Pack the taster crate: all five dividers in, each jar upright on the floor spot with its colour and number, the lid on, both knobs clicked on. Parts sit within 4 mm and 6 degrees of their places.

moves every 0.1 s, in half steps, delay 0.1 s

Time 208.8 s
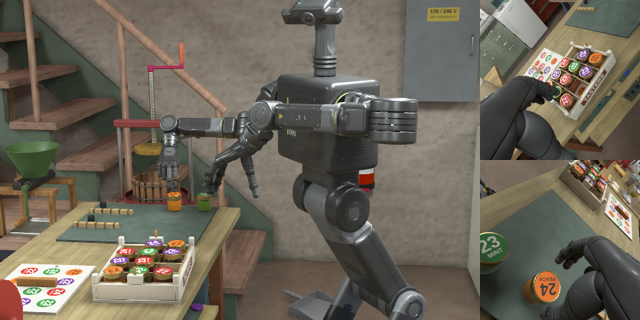C513 R440656827500600500499500400064t515507624i524587626m506586625r490540566l478539559e510605832 L497609642500600500587500451096t515512623i521394624m504394625r487393622l472396602e578557580

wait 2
R501500496
R499500494
R499498494
hold
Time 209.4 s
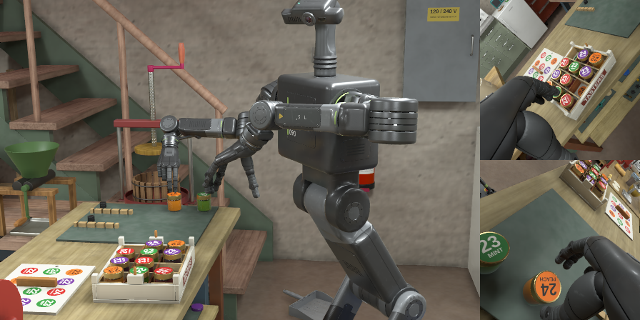C513 R441657827500600500499500400064t515507624i524587626m506586625r490540566l478539559e510605832 L497609642500600500587500451096t515512623i521394624m504394625r487393622l472396602e578557580

hold
hold
R501510496
R501522496
R501532496
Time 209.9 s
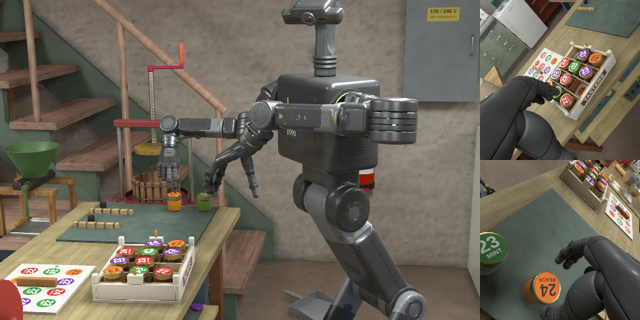C513 R440657826500600500499500400064t515507624i524587626m506586625r490540566l478539559e510605831 L497609642500600500587500451096t515512623i521394624m504394625r487393622l472396602e578557580

R500532498
R500526498
R500516498
R500506498
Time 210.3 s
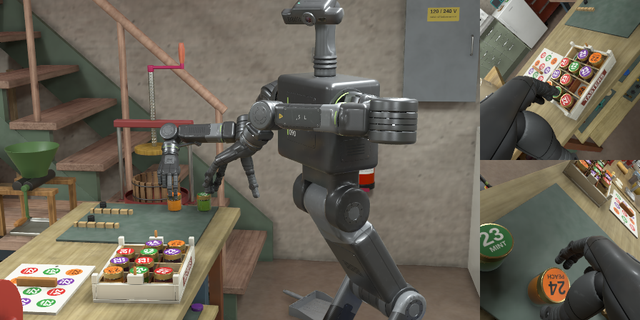C513 R441664826500600500499500400064t515507624i524587626m506586625r490540566l478539559e509608830 L497609642500600500587500451096t515512623i521394624m504394625r487393622l472396602e578557580

hold
hold
R500498498t500502500m500497500
Rt500505500i500497500m500495500
Rm500495500
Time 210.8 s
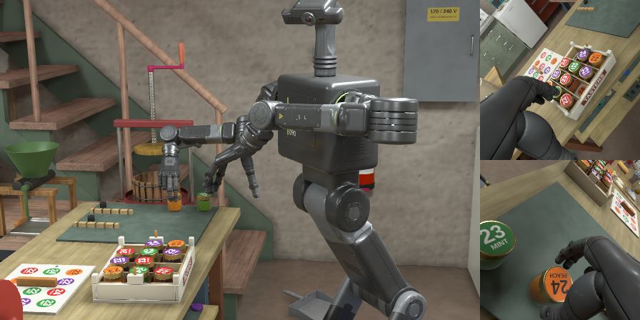C513 R441665826500600500499500400064t515507624i524587626m506586625r490540566l478539559e509608830 L497609642500600500587500451096t515512623i521394624m504394625r487393622l472396602e578557580

Rt500504500m500495500
Rt500504500i500497500m500495500
Rt500504500i500497500m500495500
Rt500504500i500497500m500495500
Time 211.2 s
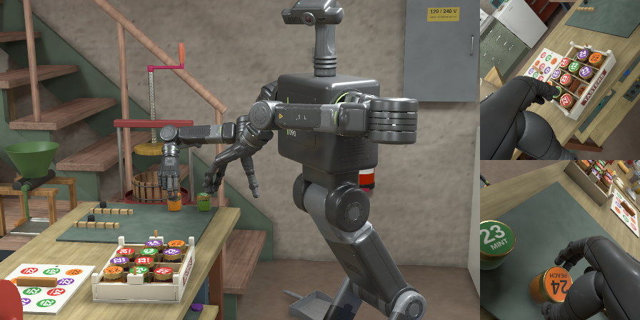C513 R441665826500600500499500400054t515512625i524583626m506579625r490540566l478539559e509608830 L497609642500600500587500451096t515512623i521394624m504394625r487393622l472396602e578557580

Rt500504500i500496500m500499500
Rt499499500i500495500
Ri500494500
Ri500494500
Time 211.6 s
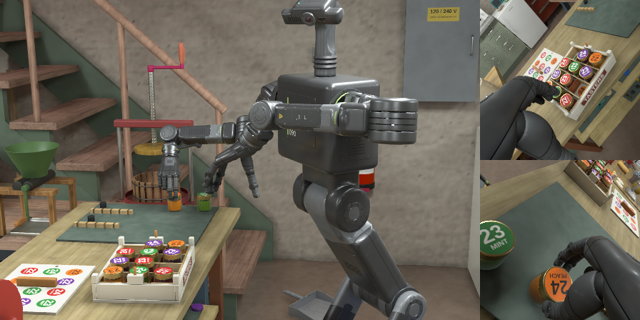C513 R441665826500600500499500400049t515514625i524579626m506578626r490540566l478539559e509608830 L497609642500600500587500451096t515512623i521394624m504394625r487393622l472396602e578557580

Ri500496500
Rt501510499i499495499m500495499r500500499l501500499
Rt502521497i499491498m500490498r500500497l501500497
R500494498t502529494i499487497m500487496
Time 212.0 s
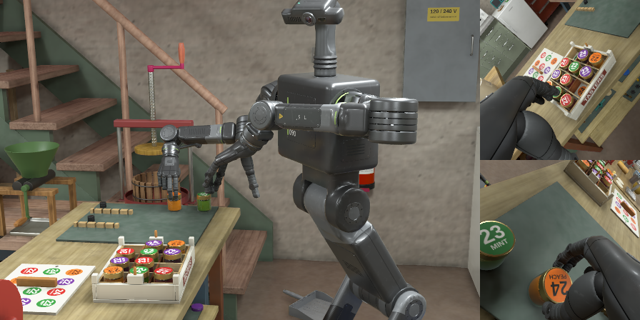C513 R441665826500600500499500400048t515513625i524575626m506577625r490540566l479539559e509608830 L497609642500600500587500451096t515512623i521394624m504394625r487393622l472396602e578557580

R500478498t502527494i499487497r500500497
R499456496500498500500t502528494i498485497m499486496r500500497l501500497
R498430488500492500500
R494414473500484500500r500500497
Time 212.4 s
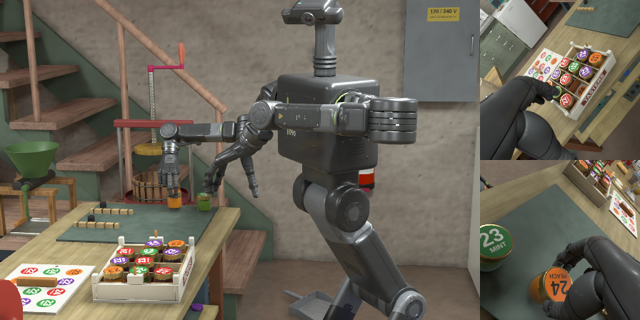C513 R440661826500600500499500400044t515516624i524574626m506576625r490540562l479539556e509607830 L497609642500600500587500451096t515512623i521394624m504394625r487393622l472396602e578557580

R489408442500478500500r500501497l500500498
R482414410500474500500e473470504
R480436383500472500500e462474498
R480458371500472500500r500501498l500501499e453476493
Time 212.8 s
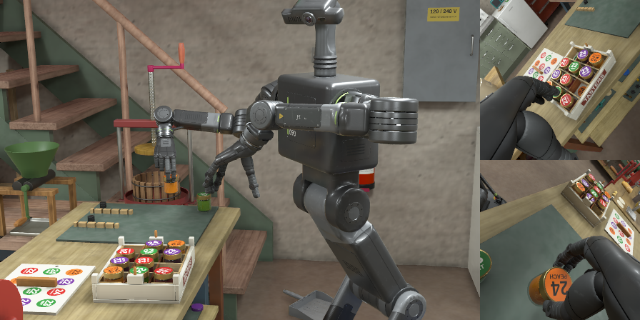C513 R438644816500600500514500401044t515515625i524574626m506575625r490541559l479539553e506602832 L497609642500600500587500451096t515512623i521394624m504394625r487393622l472396602e578557580

R481478363498472500500e448484484
R483488362498472500500e442494473
R487496360498474500500r499501499l500501499e438514458
R492498357498476500500e438534444
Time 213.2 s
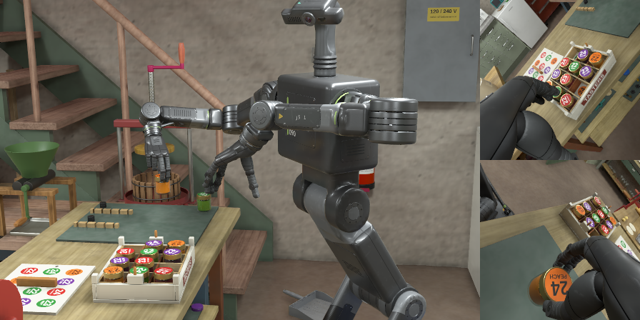C513 R435639789500600501533500406044t515515625i524574626m506575625r490541557l479540552e496598829 L497609642500600500587500451096t515512623i521394624m504394625r487393622l472396602e578557580

R496498358498478502500
R498498356498478502500
R502496359500480500500
R506496361500482500500
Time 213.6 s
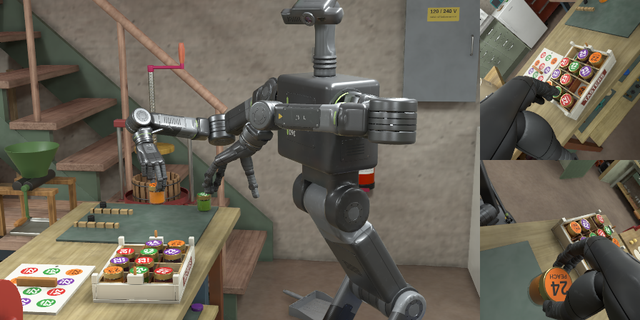C513 R433639760500600500549500413044t515515625i524574626m506575625r490542557l478541551e483606816 L497609642500600500587500451096t515512623i521394624m504394625r487393622l472396602e578557580

R511496362498484502500
R516498361498484502500e452512418
R519498363498486500500e456506416
R521496364500490500500
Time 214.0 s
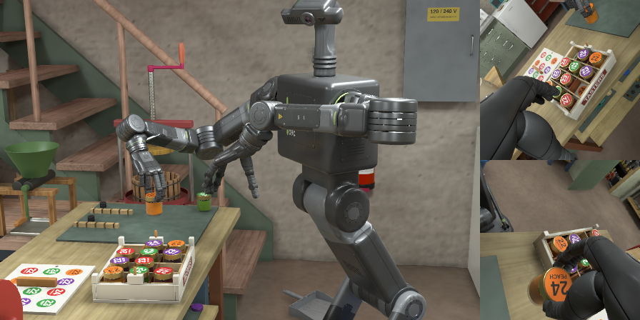C513 R435639732500600500559500419044t515515625i524574626m506575625r490542557l478541551e472612797 L496609642500600500587500451096t515512623i521394624m504394625r487393622l472396602e578557580

R527496365498490500500
R529496365498492502500
R533498366498492502500
R537498370500494500500
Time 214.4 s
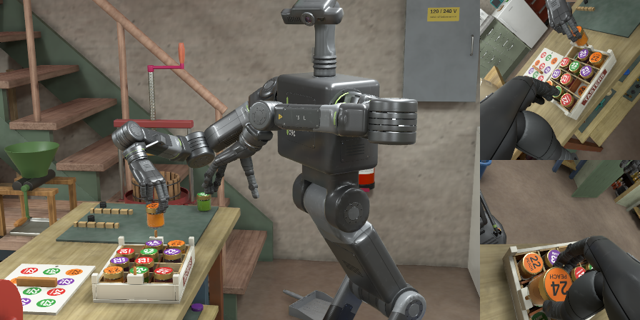C513 R440639704501600500565500424044t515515625i524574626m506575625r490542557l478541551e465614777 L496609642500600500587500451096t515512623i521394624m504394625r487393622l472396602e578557580

R538502376500496500500
R538506385t501528494m501488497r500501499l500501499
R533518404498498502500
R527526429
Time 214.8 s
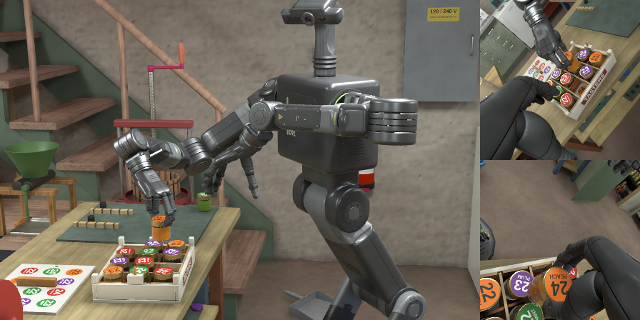C513 R447640677501600501567500426044t515515625i524574626m506575625r490542556l478541551e464614756 L497609641500600500587500451096t515512623i521394624m504394625r487393622l472396602e578557580

R517534458
R509532483
R505520497
hold
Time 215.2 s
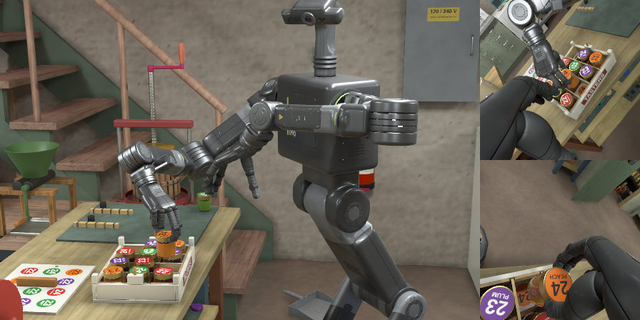C513 R451647666500600500568500427044t514516624i524574626m507576625r490543556l478542551e466615748 L497609641500600500587500451096t515512623i521394624m504394625r487393622l472396602e578557580

R500498502
hold
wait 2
R501496504t503528494m499487496
R501496506
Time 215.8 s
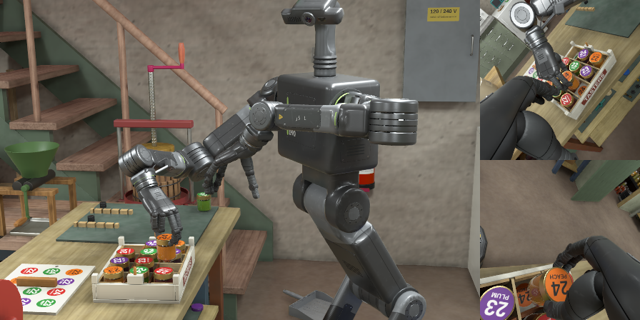C513 R451648666500600500568500427044t514516624i524574626m507576625r490543556l478542551e467616748 L497609641500600500587500451096t515512623i521394624m504394625r487393622l472396602e578557580

R501496508
R501496506
hold
hold
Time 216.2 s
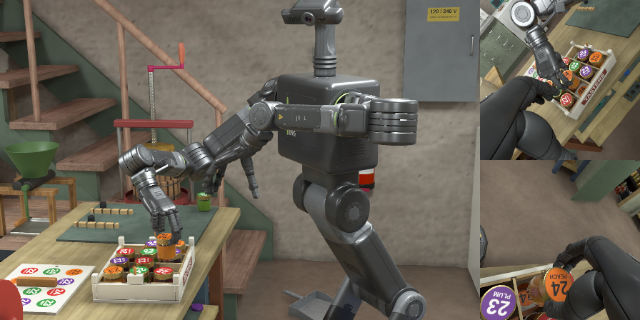C513 R451648667500600500568500427044t514516624i524574626m506575625r490543556l478542551e467616748 L497609641500600500587500451096t515512623i521394624m504394625r487393622l472396602e578557580

R504512501
R504528501
R504550503
R502558502
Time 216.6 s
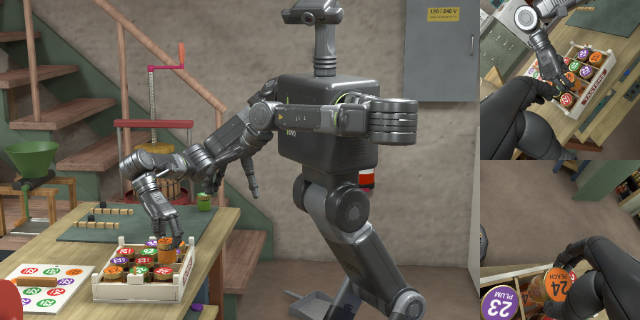C513 R452652667500600500568500427044t514516624i524574626m506575625r490543556l478542551e468617748 L497609641500600500587500451096t515512623i521394624m504394625r487393622l472396602e578557580

R502558502t504528494
R502548502
R502532502
R502518502
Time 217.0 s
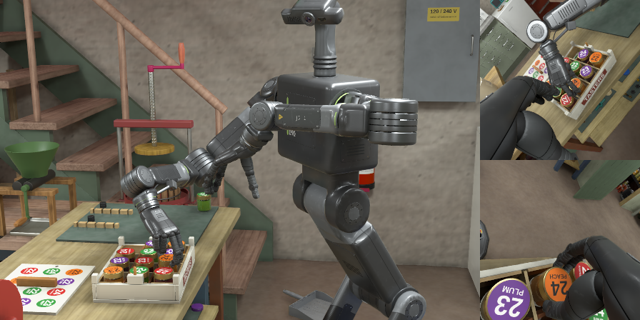C513 R452663667500600500568500427044t515515625i524574626m506575625r490543556l478542551e470620748 L497609641500600500587500451096t515512623i521394624m504394625r487393622l472396602e578557580

hold
hold
Rt501521496i499489498m500490498
Rt500507499i500496499m500497499
R502496502t500499500i500501500m500501500
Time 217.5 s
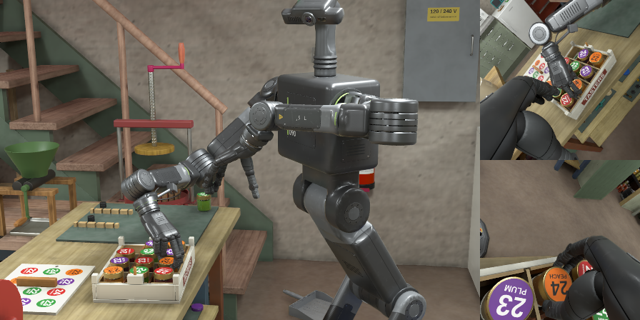C513 R452665667500600500568500427045t516515625i524574626m506575625r490543556l478542551e471621748 L497609641500600500587500451096t515512623i521394624m504394625r487393622l472396602e578557580

R502494502t500499500i500501500m500501500
R499480504t500499500i500502500m500502500
R497460504500502500500t500498500i500502500m500502500
R495432507500512500500t500495500i499507500m500506500r500499501l500499501
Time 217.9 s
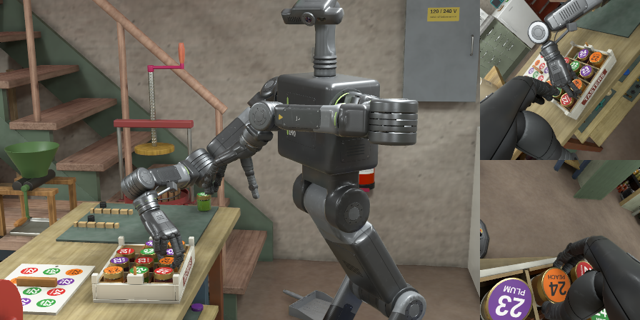C513 R452663667500600500568500427049t515513625i524577626m506578625r490543556l478542551e471621748 L497610641500600500587500451096t515512623i521394624m504394625r487393622l472396602e578557580

R492412515500522500500t500492500i499511500m500509500r500499502
R478398537500532500500t500495500i500509500r500498506l500499504
R466394561500540500500r500499505l501497505
R454406588500546498500i500501500l501498506
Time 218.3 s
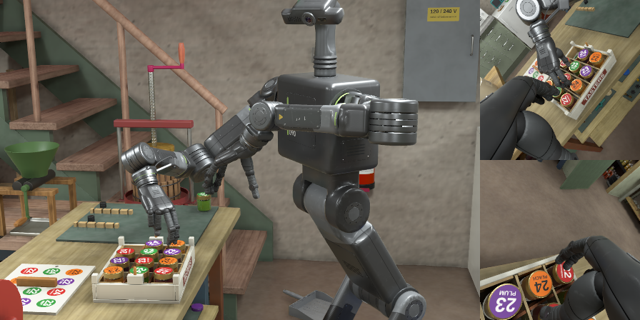C513 R448645671500600500554500416065t515507625i524587626m506586625r490541559l478541553e468618753 L497609641500600500587500451096t515512623i521394624m504394625r487393622l472396602e578557580

R447426603500550498500r500498503l501499504
R445448617500552500500r500499503l501501503
R448460623500552500500r500499503l501500502
R454474628500554500500
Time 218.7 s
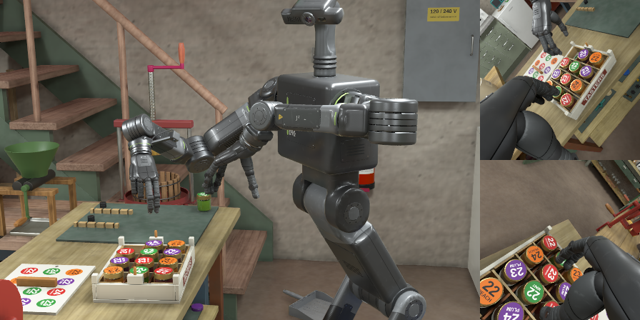C513 R438631693500600500521500402066t515506625i523587626m506587625r490540564l479539558e466615772 L497609641500600500587500451096t515512623i521394624m504394625r487393622l472396602e578557580

R459482633500556500500r500500502l500500501
R467492634500556500500r500501501
R475496636500556500500
R483498635502556500500
